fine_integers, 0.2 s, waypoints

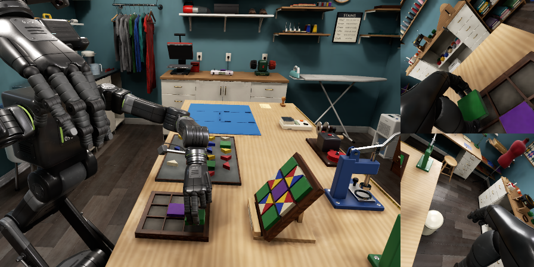R 556 -400 417, 0 0 -100, 100 0 0, 96, tips 15 -12 123, 21 106 124, 4 106 125, -13 107 122, -28 104 102. L 598 -85 62, 17 -6 -98, -35 93 -12, 48, tips 15 -15 124, 24 -78 125, 6 -78 125, -10 -42 56, -22 -42 51. Camera 854 -631 540, -38 85 -36, 91 41 2
55630,-39985,41683,-22228,-22190,-39,9600,1495,-1202,12307,2111,10563,12425,395,10632,12533,-1254,10667,12163,-2815,10435,10223,59826,-8527,6177,-5443,29361,-1407,4846,1465,-1455,12435,2385,-7791,12543,627,-7812,12548,-1012,-4221,5606,-2205,-4203,5088

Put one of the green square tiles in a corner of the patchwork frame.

55646,-39842,41732,-22226,-22197,-32,9600,1492,-1200,12307,2112,10562,12425,393,10631,12533,-1256,10666,12164,-2816,10434,10224,59847,-8617,5955,-5427,29328,-1471,3398,1523,-2700,12304,2346,-7183,12466,562,-7187,12423,-1023,-4241,5594,-2170,-4204,5074
